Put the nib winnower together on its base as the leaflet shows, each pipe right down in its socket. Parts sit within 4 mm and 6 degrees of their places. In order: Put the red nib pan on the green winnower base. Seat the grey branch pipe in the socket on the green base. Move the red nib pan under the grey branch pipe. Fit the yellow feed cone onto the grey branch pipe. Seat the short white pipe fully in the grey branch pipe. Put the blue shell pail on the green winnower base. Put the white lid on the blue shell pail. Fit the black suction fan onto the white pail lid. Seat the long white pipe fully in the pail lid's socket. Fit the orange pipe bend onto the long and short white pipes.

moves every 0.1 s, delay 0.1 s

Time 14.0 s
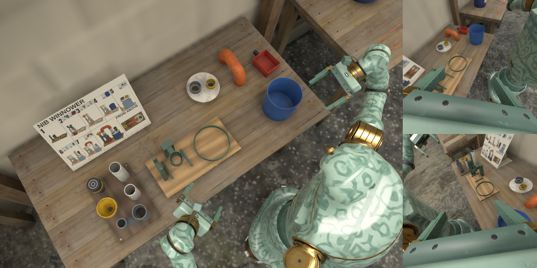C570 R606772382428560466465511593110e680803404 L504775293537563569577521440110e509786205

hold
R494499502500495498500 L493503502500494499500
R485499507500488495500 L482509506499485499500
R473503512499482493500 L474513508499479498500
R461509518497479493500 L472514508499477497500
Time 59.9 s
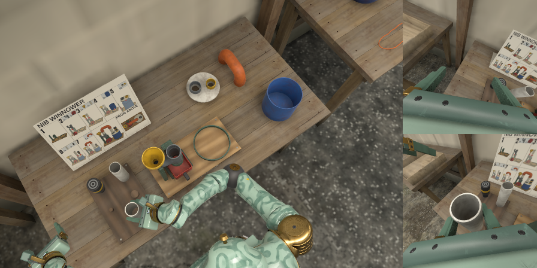C570 R439801282421560509511500599050e529803317 L367796260442564551565499576107e404776162

R516462468500487500500
R511472477500490500500
R507483486499494500500
R503491493499497500500
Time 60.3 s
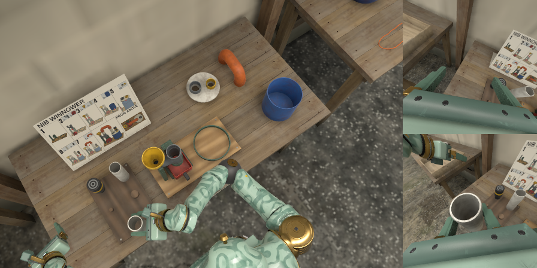C570 R444788271420560496495500600050e526795319 L367796260442564550565499576107e404776162

R501496497
hold
hold
B501498500
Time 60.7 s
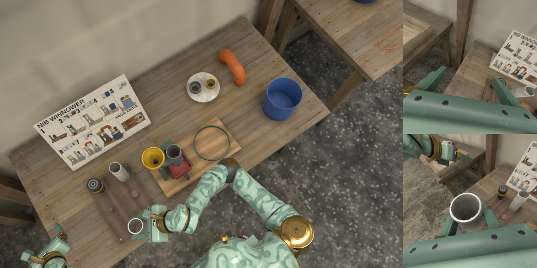C570 R445786269420560494493501600050e525794319 L367796260442564550565499576107e404776162

B504490500
B509480500
B514469500
B518460500
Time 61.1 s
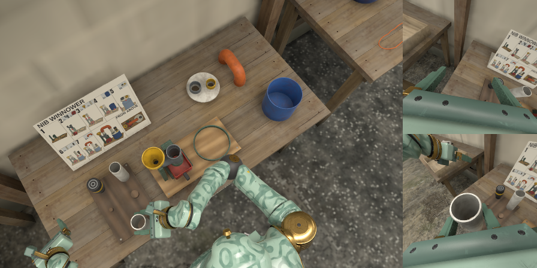C570 R449786276420560494493500600050e530794326 L371796267443564551566499576107e409776170

B520453500
B522448500
B524445500
B525444500
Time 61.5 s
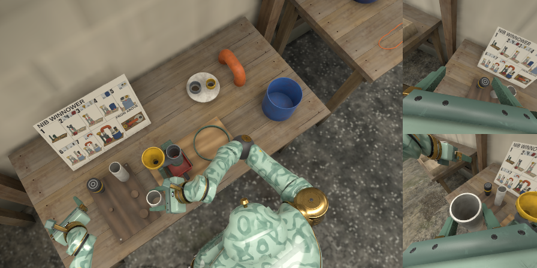C570 R460786294420560494493501600050e539794341 L382796285442564551566499576107e418776185

B525444499
B523448499
B520453500
R500499498 B517461500
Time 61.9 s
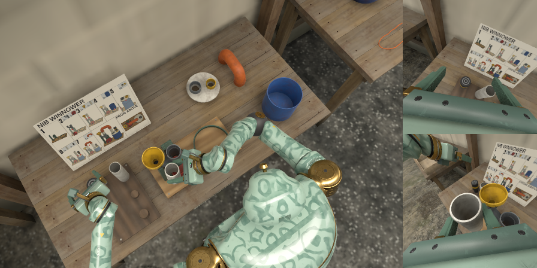C570 R475786319420560494493501600050e556794368 L397796310442564550566500575107e434776212

B513469500
B509479500
B505490500
hold
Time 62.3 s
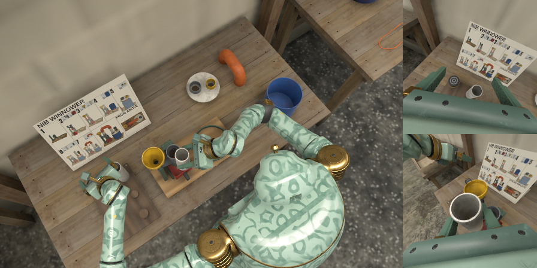C570 R481786329420560494493501600050e561794377 L403795319442564550566500576107e440776221

hold
hold
hold
hold
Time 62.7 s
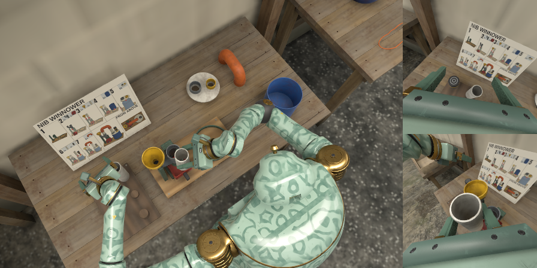C570 R480786328420560494493501600050e561794377 L402796319442564551566499575107e439776221

hold
R491499513 L507514486500499500497
R482500526500500501500 L513529473501497501500
R480502530 L514537469501496501500
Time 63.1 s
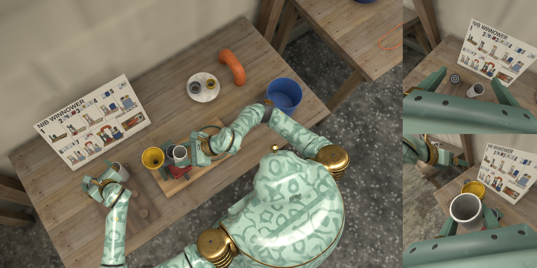C570 R476786333420560494493501600050e562795377 L405802313441564550564499577104e443774214

R481504527500501502500 L511542472500496501494
R486508520e503512497 L505546479500496501500
R492512512 L498549486501496501496
R497512505 L491549496501496501500
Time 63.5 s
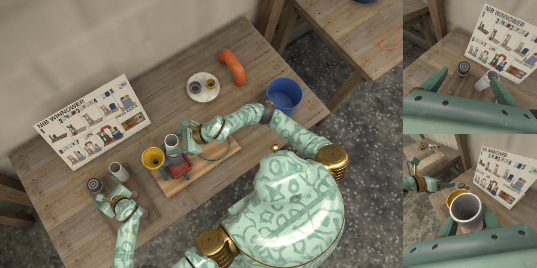C570 R470790342420559494493501600050e564799377 L407821304437562547559500581094e446770208

R499511502 L486547506500496501500
R500507500 L482542514500496501500
R501504500 L481536517501496501497
L485524514500497501500
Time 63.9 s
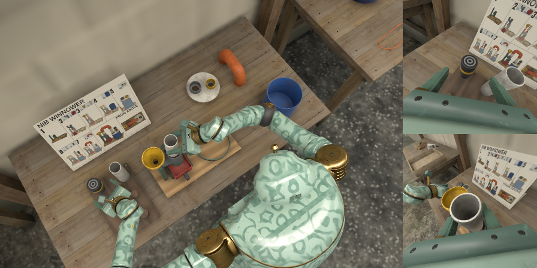C570 R470794343419559494494501600050e565802377 L401839308434561544555500583090e443779214

L490513510500498501500
L495505505
L499501502
hold
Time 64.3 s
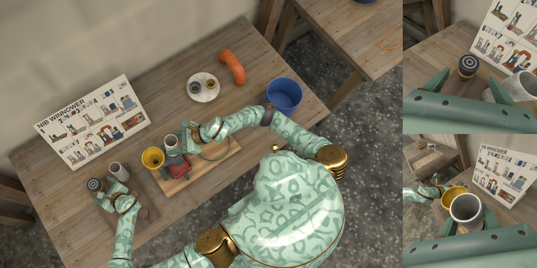C570 R470794343420559494493501600050e565802377 L397844311432560542553500585091e441786220

hold
L500499500
R500500500
R501501501501500499500
R501502501
R501504501
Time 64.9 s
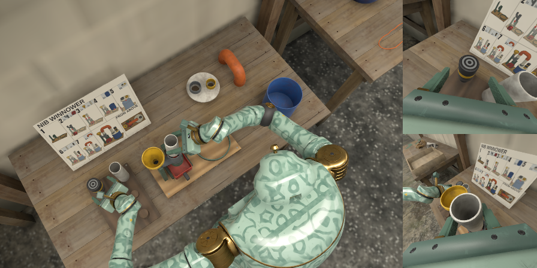C570 R470794343420560495493500600050e565802377 L397844311432560542553500585091e441786220

R501505501
R501505500
R501505499
R501505499
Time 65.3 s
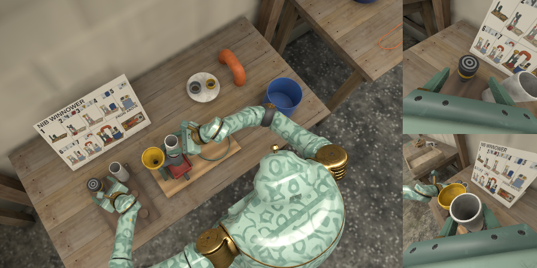C570 R470797343420560495494500600050e566803377 L397844311432560542553500585091e441786220

R501505500
R501505500
R501505500
R501505501
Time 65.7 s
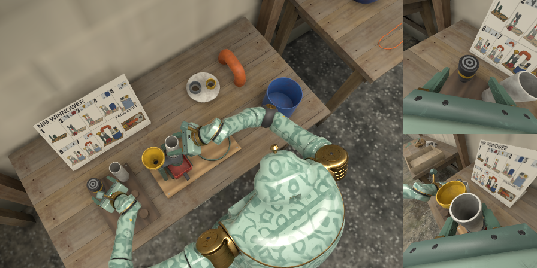C570 R471799343420560495494500600050e567805377 L397844311432560542553500585091e441786220

R500507500
R500508500
R500509501
R500509501
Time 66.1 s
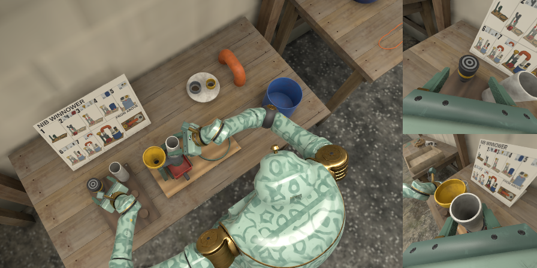C570 R471801343420559495493500600050e567806376 L397844311432560542553500585091e441786220

R500509501
R500509501
R500509501
R500509501e502508497
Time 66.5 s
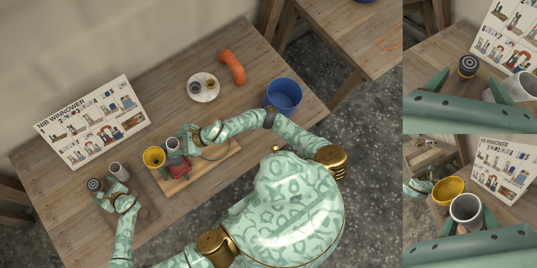C570 R471803343420560495493500600050e568808376 L397844311432560542553500585091e441786220

R500509501
R500509501
R500511501
hold
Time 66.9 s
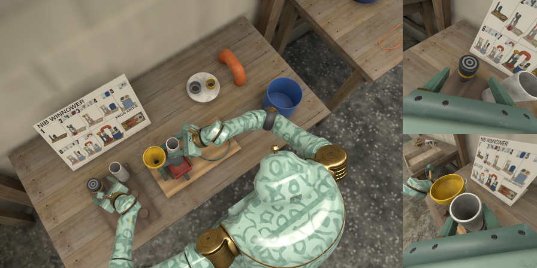C570 R471804343419559495493500600050e569809375 L397844311432560542553500585091e441786220

R500500501500500499500
hold
hold
hold
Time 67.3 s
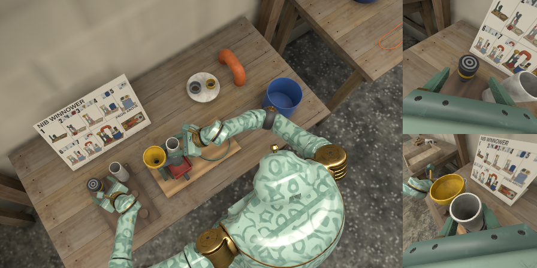C570 R471804344420560494493500600050e569809376 L397844311432560542553500585091e441786220

hold
hold
R500500501500500500523
hold
hold
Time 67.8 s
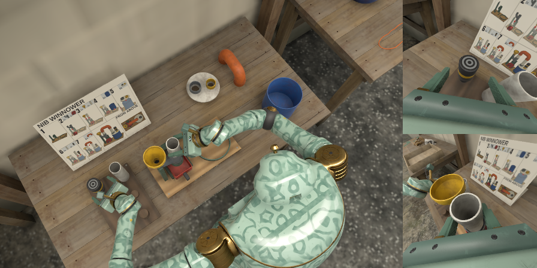C570 R471805344420560495493500600073e569809376 L397844311432560542553500585091e441786220

hold
R506496499
R516488500
R525483503500501500500
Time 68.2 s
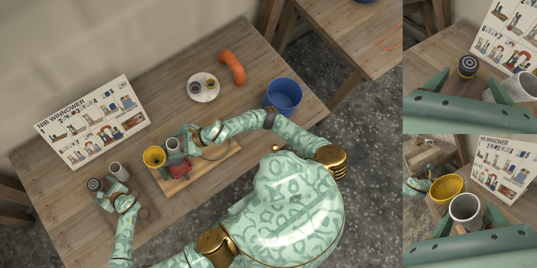C570 R472804344420560495493500600073e569809376 L397844311432560542553500585091e441786220

R529484505500503499500
R532491511500507499496e516494513
R536500521500514498500e522499513
R540509530500521497497e527501513
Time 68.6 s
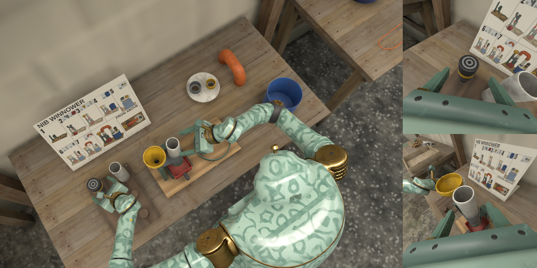C570 R485798348420560501501500600069e578806383 L397844311432560542553500585091e441786220

R542515535500525497500e530501513
R543518537499527497496e531501512
R545519538499528497500e531502511
R546519538499528497496e530501509
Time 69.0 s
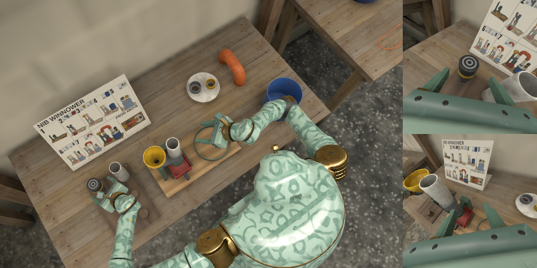C570 R501803361426562526533500594061e588806387 L397844311432560542553500585091e441786220

R546520538499528497500e530499508
R546520538498528497497e531497507
R547519538498528498500e531495505
R548519537498529498496e532495505
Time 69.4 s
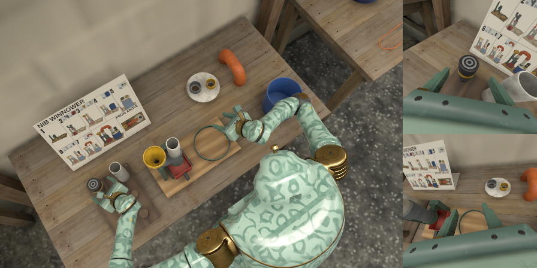C570 R524812379447566554571501570054e605806391 L397844311432560542553500585091e441786220

R548519536498529498500e532487506
R548519536498528498497e533473509
R549519536498528498500e533470508
R549519535497528498496
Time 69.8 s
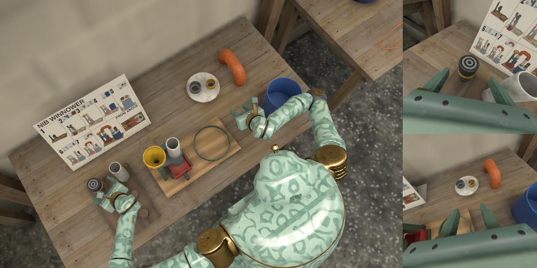C570 R542819392470568567592501540047e616800393 L397844311432560542553500585091e441786220

R548518534497528499500
R547518532497528499497
R545517530497526499500
R537514525498521500500
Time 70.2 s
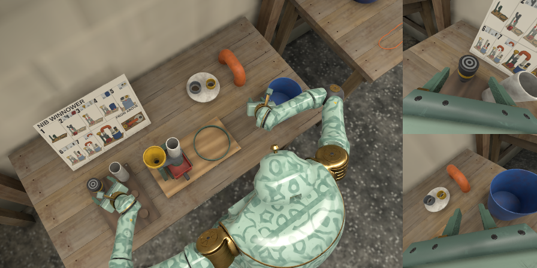C570 R563827407500571571600500500040e630794393 L397844311432560542553500585091e441786220

R525509516499514500500
R514505509500508500500
R506502504500504500500
R502500501
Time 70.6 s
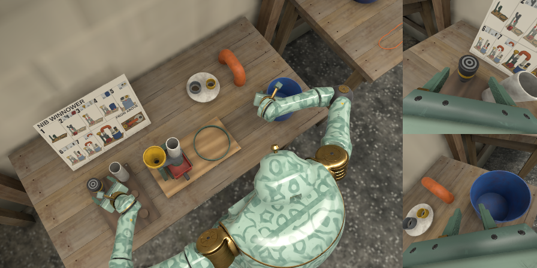C570 R575832415516572568597500476040e637792392 L397844311432560542553500585091e441786220

hold
hold
R502508509
R504516518500500499500
